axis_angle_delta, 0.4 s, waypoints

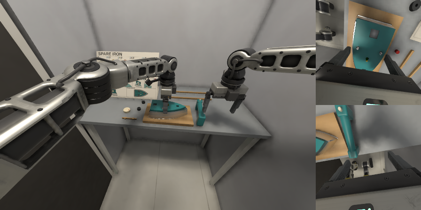R 499 -225 113, 0 0 -100, 3 -100 0, 110. L 569 6 72, 0 0 -100, 100 -1 0, 100. Base. Camera 126 8 412, 79 7 -61, 9 -100 0

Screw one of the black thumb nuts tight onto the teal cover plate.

right position: 0.0 0.0 0.0
left position: 0.5 3.0 2.9; rotation: 0.04 -0.03 -1.00 1.8
